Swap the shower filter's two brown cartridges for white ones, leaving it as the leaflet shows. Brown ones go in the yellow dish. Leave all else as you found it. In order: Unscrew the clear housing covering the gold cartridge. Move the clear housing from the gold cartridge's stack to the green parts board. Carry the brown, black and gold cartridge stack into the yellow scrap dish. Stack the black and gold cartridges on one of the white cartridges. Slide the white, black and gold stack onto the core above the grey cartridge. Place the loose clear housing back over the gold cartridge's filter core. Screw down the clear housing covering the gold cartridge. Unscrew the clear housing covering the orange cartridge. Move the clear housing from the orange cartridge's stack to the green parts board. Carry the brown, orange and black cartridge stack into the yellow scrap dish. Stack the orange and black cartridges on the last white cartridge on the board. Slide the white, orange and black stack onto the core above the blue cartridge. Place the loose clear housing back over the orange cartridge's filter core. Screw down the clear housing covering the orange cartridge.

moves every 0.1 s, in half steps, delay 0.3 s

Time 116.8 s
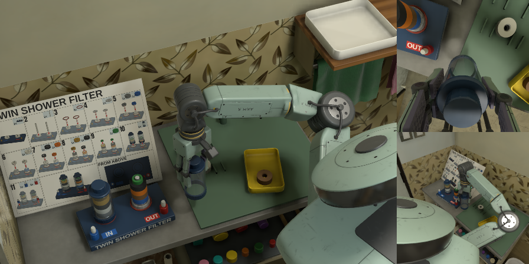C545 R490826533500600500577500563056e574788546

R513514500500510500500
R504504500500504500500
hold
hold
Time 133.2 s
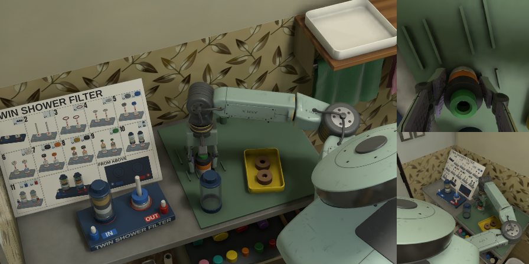C545 R493853567500600500600500503047e581803549

hold
hold
hold
hold
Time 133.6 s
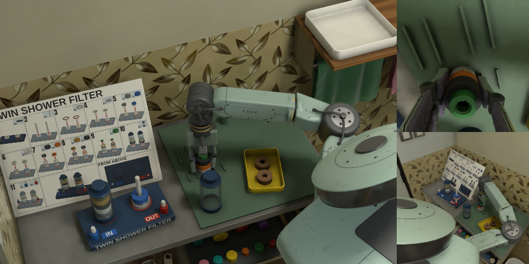C545 R493853567500600500600500503042e581803549

R499482498
R494462496
R477434484
R459418469
R441416455
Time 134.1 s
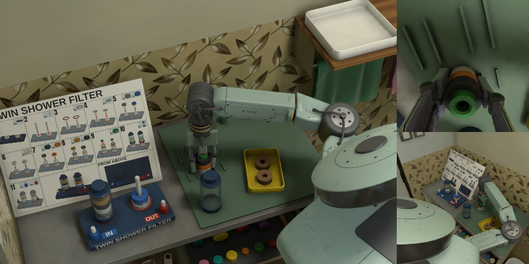C545 R493852567500600500600500503042e581802549

R431424446
R425428445e425450487
R424430443
R421438440
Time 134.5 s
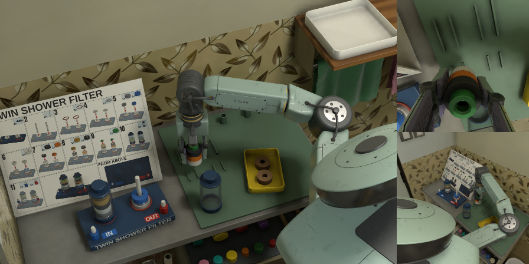C545 R485837561500600500600500503042e573794548

R417450437
R413468433
R416488434
R433500447
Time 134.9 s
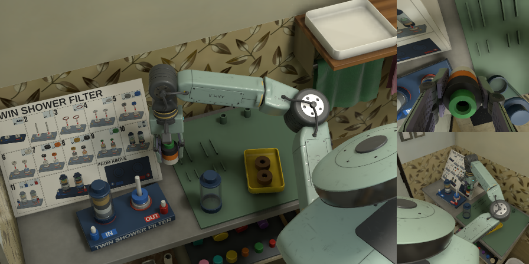C545 R470822549500600500600500503042e556785545

R459506469
R481504487
hold
hold
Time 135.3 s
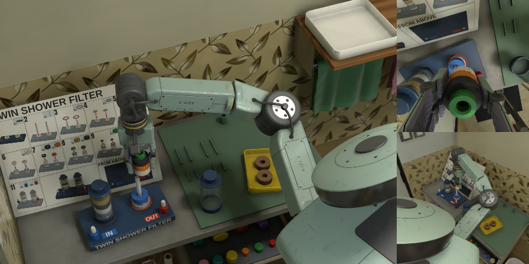C545 R453818536501600500600499503042e539782540

R500500500
R500502500
R502510499
R502520499
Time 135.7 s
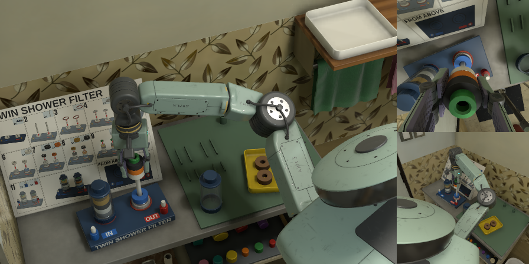C545 R450819534500600500600500503042e537782540

R502524499
R500526500
R500532500
R500540500
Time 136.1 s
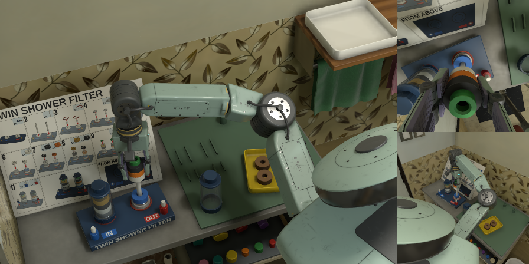C545 R450822534500600500600500503042e537783541

R500546500
R500546500
R500540500
R500532500
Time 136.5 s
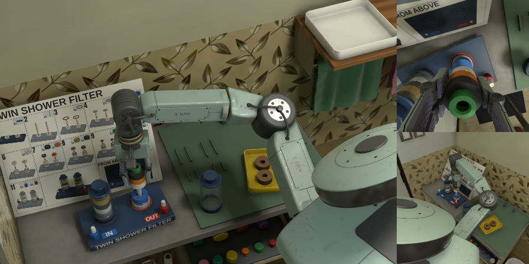C545 R450829534500600500600500503042e538786542

R500526500
R500522500
R500514500
R500506500
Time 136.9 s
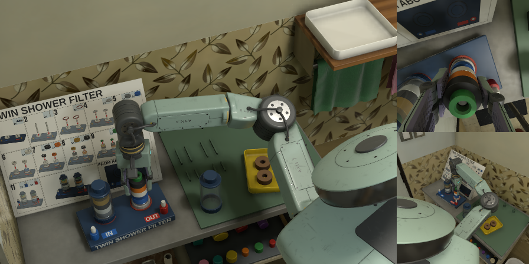C545 R450837534500600500600500503042e539790544

hold
hold
R500502500500500500516
hold
hold
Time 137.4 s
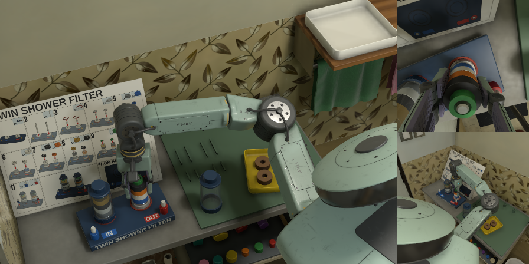C545 R450840534500600500600500503042e539791545

hold
hold
hold
hold
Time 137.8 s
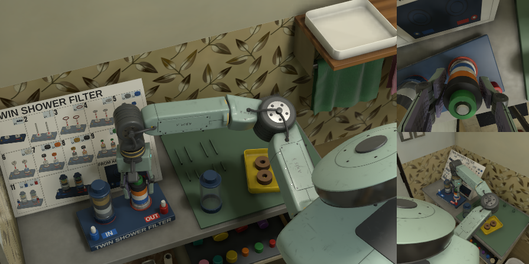C545 R450840534500600500600500503049e539791545

hold
R500484500
R500462500
R500430500
R502408499e493456477
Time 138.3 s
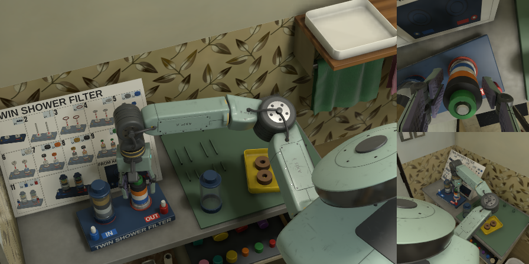C545 R450840534500600500600500503058e539791545

R504406500e494454474
R511422499
R533452500
R562480500500500500516e554498512
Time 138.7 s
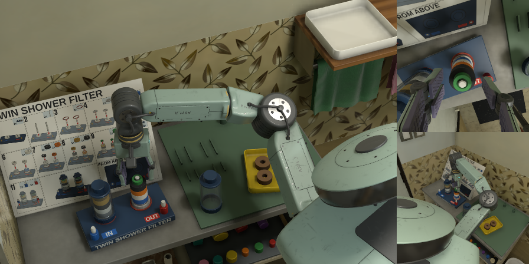C545 R451824534500600500600500503058e538785542

R590500500e582510523
R606510499
R612514498
R616516498
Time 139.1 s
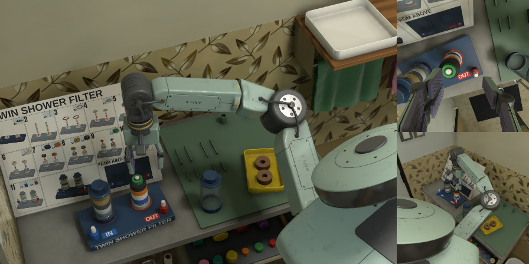C545 R457816534500600500600500503060e544781541

R612514498
R606514499
R581510499
R553508499
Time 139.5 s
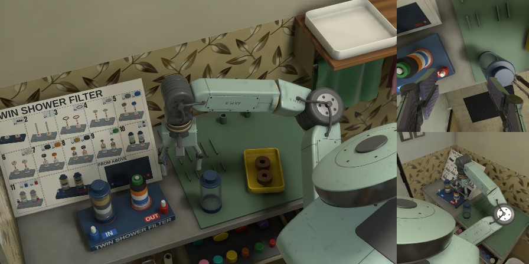C545 R483818533499600501600501503074e566784544

R524504500
hold
R500500500
hold
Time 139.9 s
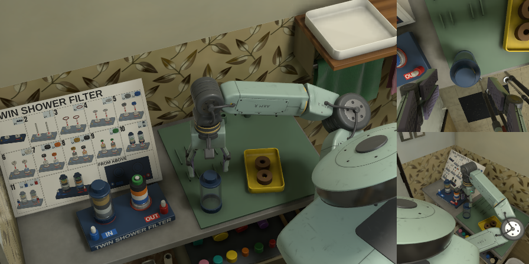C545 R498820533499600500600501503074e583788544

R500504500
R500518500
R500538500
R500566500
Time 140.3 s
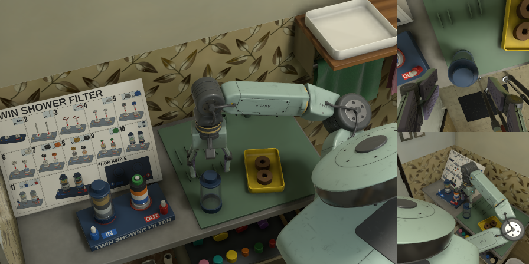C545 R498820533500600500600500503074e583788543

R500582500
R499572498e508526507
R502552499
R502526499500500500500
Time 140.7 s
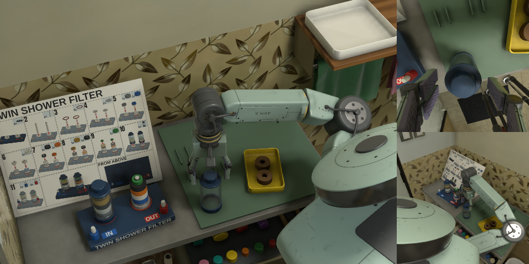C545 R498830533500600500600500503074e584792545

hold
hold
R500498500500500500473
R500500500
